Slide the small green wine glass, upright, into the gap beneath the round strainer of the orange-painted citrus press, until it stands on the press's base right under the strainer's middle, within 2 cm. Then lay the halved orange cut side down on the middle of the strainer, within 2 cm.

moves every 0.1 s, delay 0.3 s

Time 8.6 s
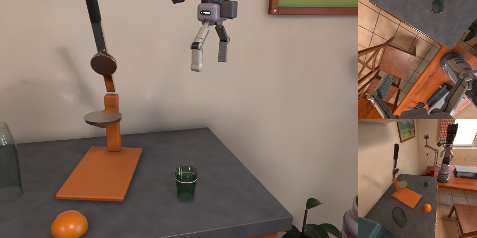C519 R514526398500600501549499587092

hold
R500507504500499502500
R500517510499498506500
R501528516499498510500
R501537521500497514500
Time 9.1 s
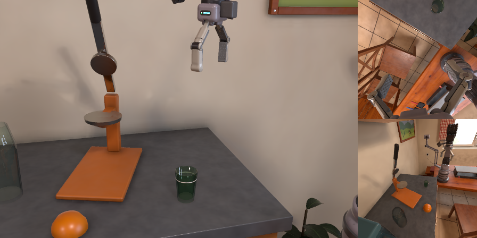C519 R514527399498600501548500588092

R501543525501496516500
R501544526503496516500
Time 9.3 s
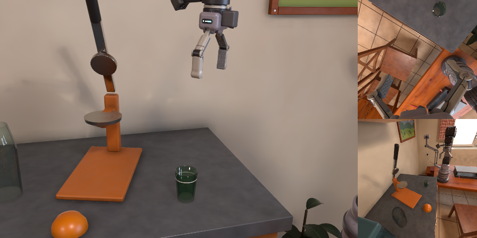C519 R514533402492600500547504588092

R501544526504496516500
R500544525505496516500
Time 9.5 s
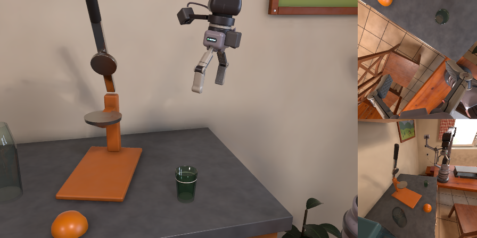C519 R514542407480598499543509590092

R500543525506497516500
R501543526508497515500
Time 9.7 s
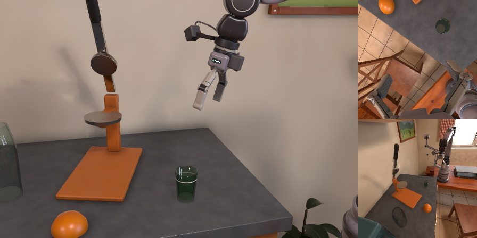C519 R514552413469595501539512591092

R501544526509497515500
R500544526509498515500
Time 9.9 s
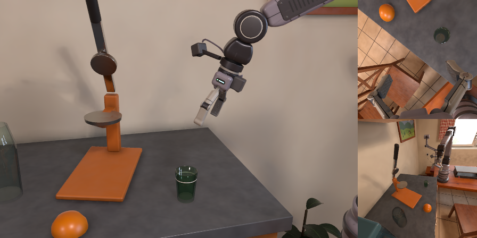C519 R514562418458591504535512593092

R500542526510498514500
R500540525511498513500
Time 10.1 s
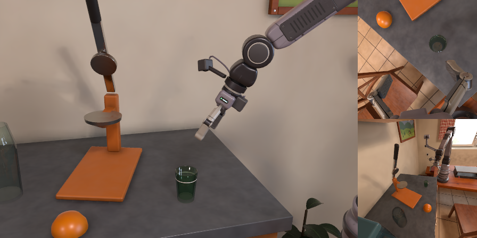C519 R514571424448585508531510594092

R501533522510499511500
R501524516507500509500
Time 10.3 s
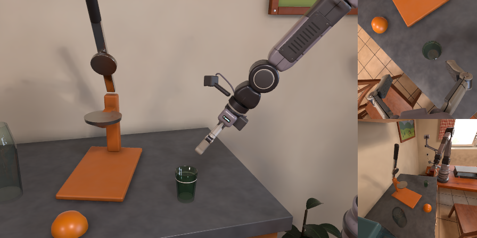C519 R514581429440579512529507595092

R500514509504500505500
R500506503502500502500
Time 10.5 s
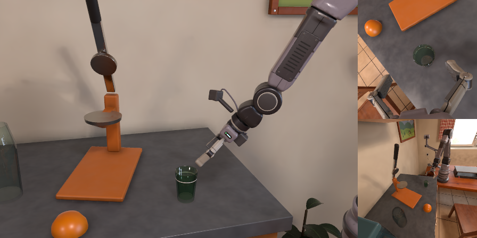C519 R514588434433572517527502596092

hold
R499499500
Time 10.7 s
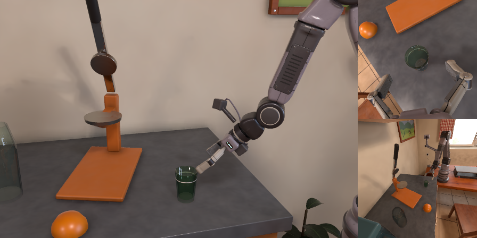C519 R514592436430569519527501596092

R499499500
R496507501501500502500
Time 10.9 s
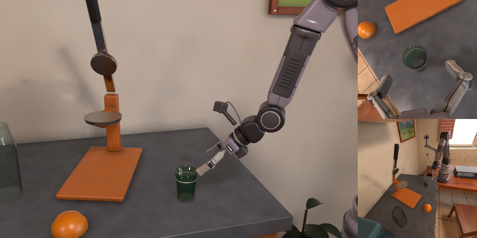C519 R514592436430568520527500596092

R491519501502499505500
R487528501502499507500
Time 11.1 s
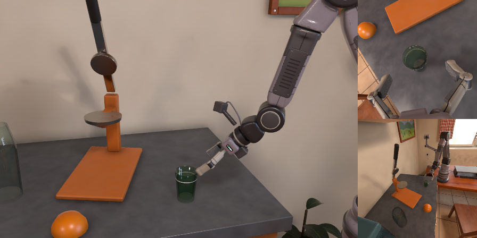C519 R514592436430568520527500596092

R485532502502499508500
R485529503502500508500
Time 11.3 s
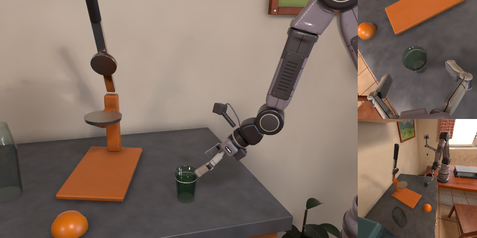C519 R512596436427566520527500596092

R486522503502500506500
R491514502501500503500
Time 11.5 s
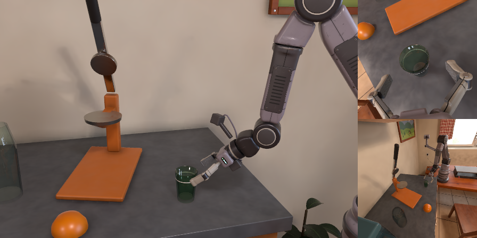C519 R509603436423561521526500597092

R496506501
hold
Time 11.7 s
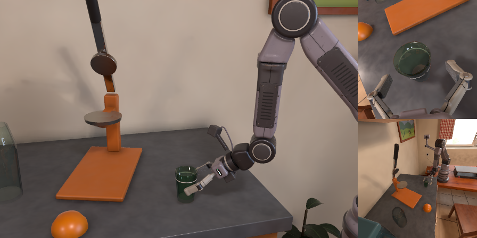C519 R505608437421557521526500597092

hold
R500499500500500500460
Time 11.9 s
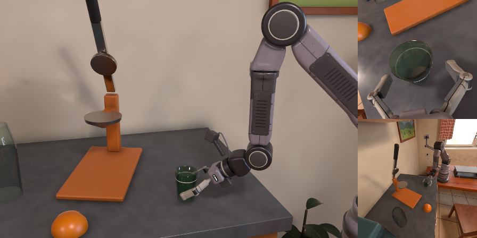C519 R504609437420556522526500597092

R500500500500500500460
R500500500500500500460
R500500500500500500460
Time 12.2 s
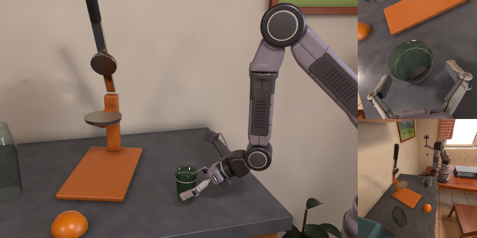C519 R504609437420556522526500597092

R500500500500500500463
hold
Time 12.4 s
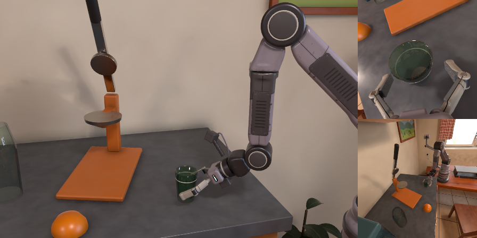C519 R504609437420556522526500597082

hold
hold
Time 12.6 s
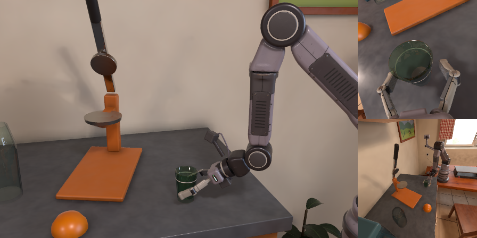C519 R504609437420556522526500597065

hold
R499493501
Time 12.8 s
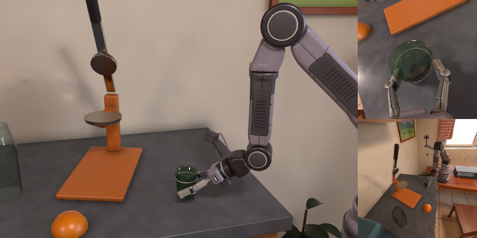C519 R504609437420556522526500597048

R498483501
R494479505
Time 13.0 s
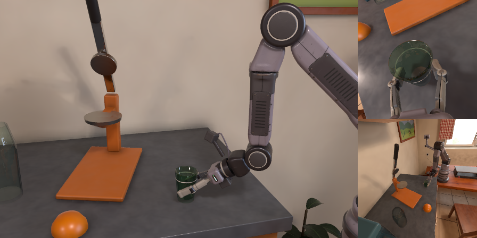C519 R504609437420556522526500597048

R488482510500501501500
R479488516500503501500
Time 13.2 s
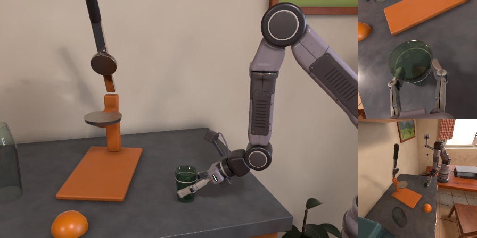C519 R504607438420556522526500597048

R472495522500504500500
R467498526500504500500
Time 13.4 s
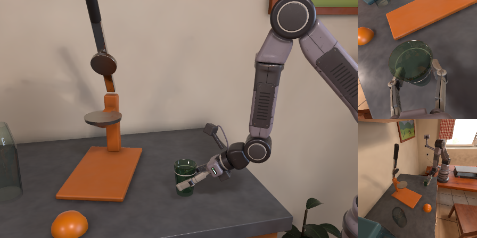C519 R503603439420556522526500596048

R465500528500503500500
R464500528500503500500
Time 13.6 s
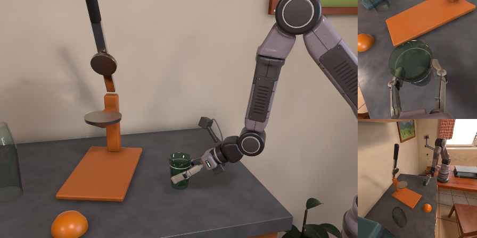C519 R497601443420556524529500596048

R464500528500503500500
R465499528500503500500
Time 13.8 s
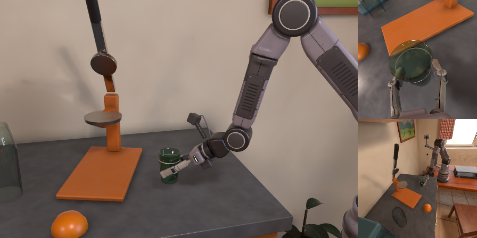C519 R490601448421556526531500595048

R466499527500502500500
R471500523500502500500
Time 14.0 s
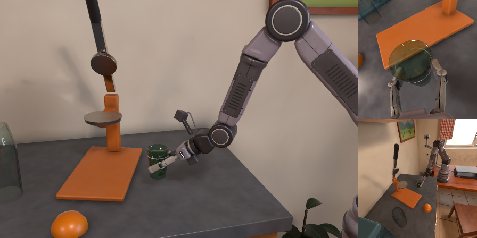C519 R482601454422556527533500594048

R478500517
R487500510
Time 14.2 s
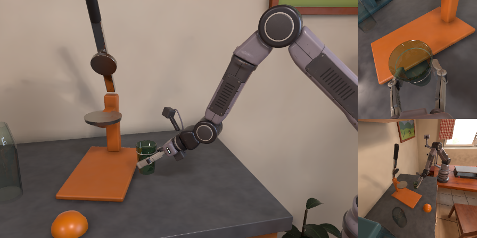C519 R474601460423556529535500594048

R495499504
hold
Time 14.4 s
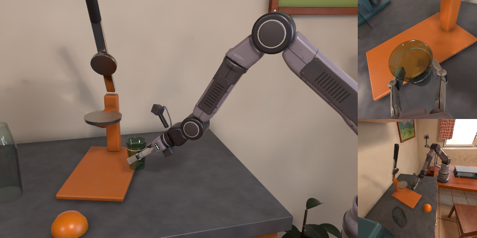C519 R468601465423556530537500593048

R500500500
hold
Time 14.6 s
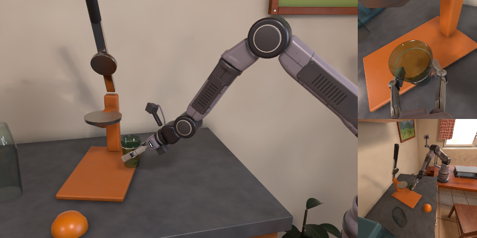C519 R466600467423556530537500593048

R494502503
R484505507
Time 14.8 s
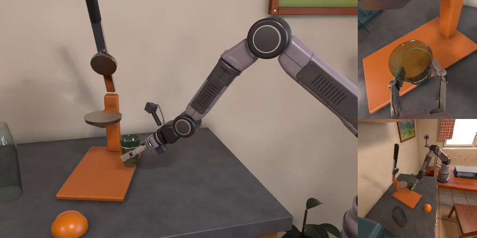C519 R466600467423556530537500593048

R476507511
R471508512
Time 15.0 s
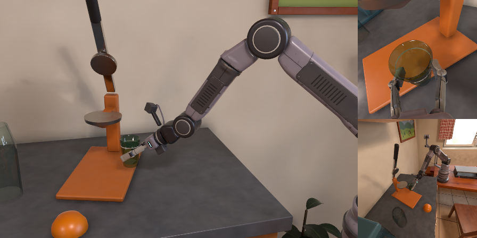C519 R465601467423556530537500593048

R470506513
R472503512
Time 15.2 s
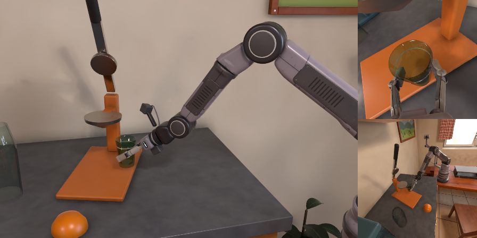C519 R460602469423556530537500593048

R478502509
R486505506
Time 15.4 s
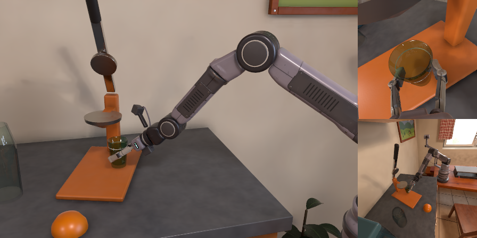C519 R453604472423556530537500593048

R493505503
hold
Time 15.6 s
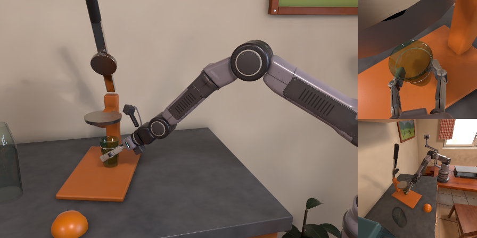C519 R448604474423556530537500593048

R500502500500501500500
hold
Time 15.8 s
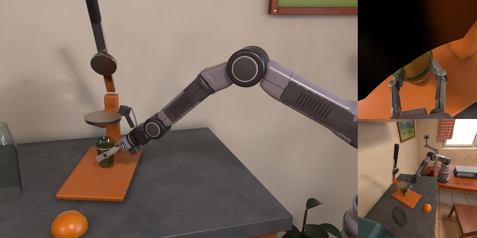C519 R446605475423556530537500593048

hold
R501502499500500500540
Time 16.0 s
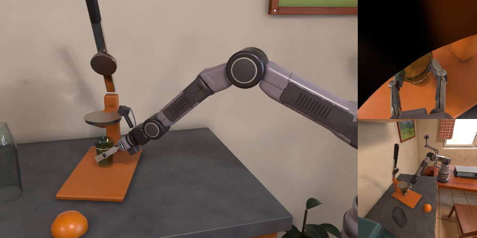C519 R446605475423556531537500593048

R501502499500500500540
R500501500500500500540
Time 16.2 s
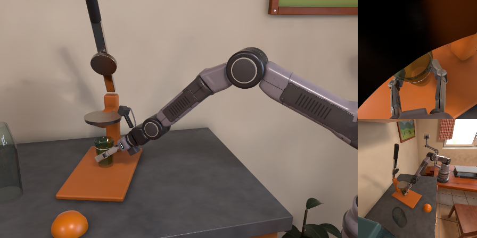C519 R446605475423556531537500593048

R500500500500500500537
hold
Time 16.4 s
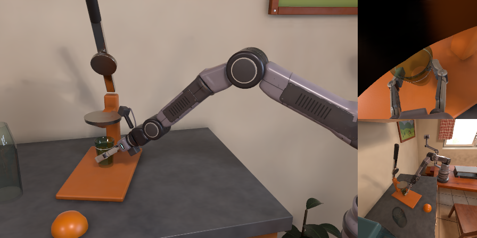C519 R447606475423556531537500593055

hold
hold
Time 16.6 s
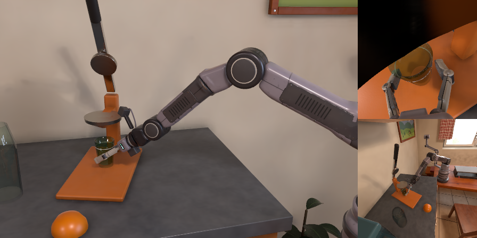C519 R446606475423556531537500593071

hold
hold
